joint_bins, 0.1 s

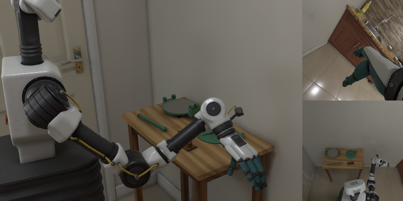R joints 40 3 85 -39 -101 51, 549 -369 138, -2 -13 -99, 36 -92 12, 96, tips 15 -12 123, 21 106 124, 4 106 125, -13 107 122, -28 104 102. Torso joints 314. Base. Camera 8 -1189 810, 28 88 -39, 94 -33 -6

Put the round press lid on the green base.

128 127 127 127 128 128 255 128 128 128 128 128 128 128 128 128 128 128 128 128 128 128 128 129 130 130
